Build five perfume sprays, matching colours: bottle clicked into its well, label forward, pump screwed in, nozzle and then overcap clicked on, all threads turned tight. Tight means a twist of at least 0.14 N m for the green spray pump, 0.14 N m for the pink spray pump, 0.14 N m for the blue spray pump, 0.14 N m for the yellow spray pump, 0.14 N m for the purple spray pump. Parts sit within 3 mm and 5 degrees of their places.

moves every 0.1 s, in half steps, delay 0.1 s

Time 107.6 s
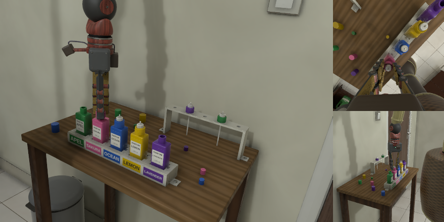C522 R461575427500600500508500400025e428410402

R497498497500610500500
R498498495500610500500
R498498495500610500500
R499498497500612500500
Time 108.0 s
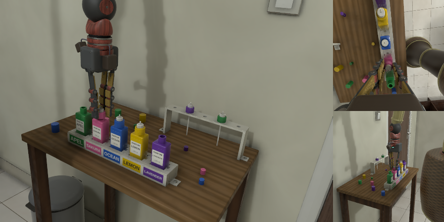C522 R461575427501600500434501425025e427410402

R499498497499612502500
R499498497499610502500
R499498497500610500500
R497498497500608500511
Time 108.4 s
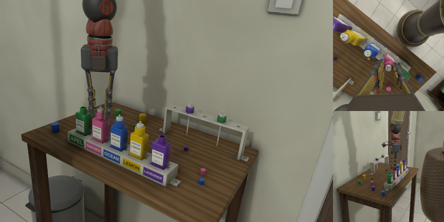C522 R461575427500600501400500496025e428410402

R497498497500592500500
R499498497499572502500
R499498497497540501500
hold
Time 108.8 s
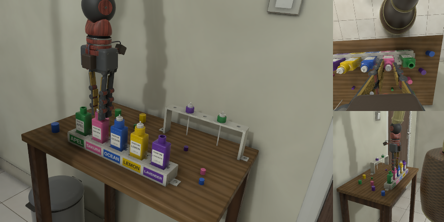C522 R460575427501600501419500558025e428410402

R500496500500502500500
hold
hold
hold
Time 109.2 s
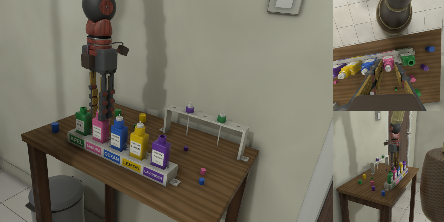C522 R460575427500600500423500563036e428410402

hold
hold
R501498498
hold
hold
